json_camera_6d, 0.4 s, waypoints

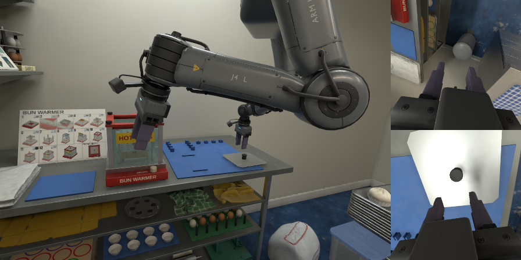R 266 87 1230, -5 94 35, 39 34 -85, 48. L -144 25 541, -37 86 35, 39 49 -78, 42. Base. Camera 482, 5 -97 -25
{"right": {"position": [0.266, 0.087, 1.230], "rotation": [0.917, -0.091, 0.388, 0.395, 0.341, -0.853], "gripper": 0.048}, "left": {"position": [-0.144, 0.025, 0.541], "rotation": [0.847, 0.151, 0.510, 0.386, 0.485, -0.784], "gripper": 0.042}, "base": [0.000, 0.000, 0.000]}

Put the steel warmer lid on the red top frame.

{"right": {"position": [0.296, 0.104, 1.250], "rotation": [0.914, -0.058, 0.401, 0.402, 0.242, -0.883], "gripper": 0.048}, "left": {"position": [-0.144, 0.025, 0.541], "rotation": [0.847, 0.150, 0.510, 0.386, 0.485, -0.785], "gripper": 0.042}, "base": [0.000, 0.000, 0.000]}
